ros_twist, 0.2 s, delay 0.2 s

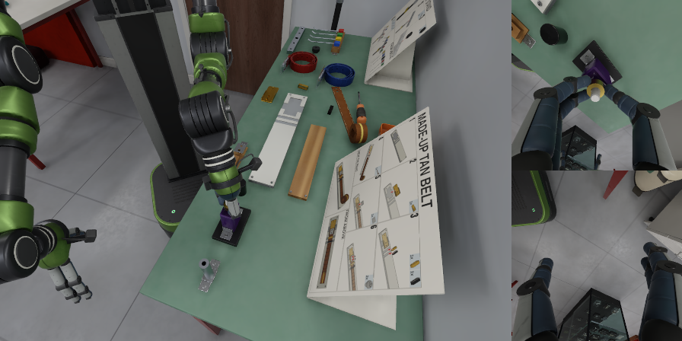R 635 -246 906, 0 0 -100, 100 0 0, 126, tips 0 -75 146, 12 74 147, -12 74 147. L 637 111 972, -5 0 -100, 99 9 -5, 17, tips 0 18 145, 12 -17 146, -12 -16 146. Base. Camera 957 72 1507, -58 20 -79, 33 94 -1

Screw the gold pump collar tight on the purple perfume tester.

right_twist: {linear: {x: 0.000, y: 0.000, z: 0.000}, angular: {x: 0.00, y: 0.00, z: 0.00}}
right_gripper: {position: 0.126}
right_thumb: {thumb_x: 0.000, thumb_y: 0.000, thumb_z: 0.000}
right_index: {index_x: 0.000, index_y: 0.000, index_z: 0.000}
right_middle: {middle_x: 0.000, middle_y: 0.000, middle_z: 0.000}
left_twist: {linear: {x: 0.003, y: 0.001, z: -0.004}, angular: {x: 0.00, y: 0.00, z: 1.80}}
left_gripper: {position: 0.025}
left_thumb: {thumb_x: 0.000, thumb_y: 0.006, thumb_z: 0.001}
left_index: {index_x: 0.000, index_y: -0.008, index_z: 0.000}
left_middle: {middle_x: 0.000, middle_y: -0.008, middle_z: 0.000}
cmd_vel: {linear: {x: 0.000, y: 0.000}, angular: {z: 0.00}}
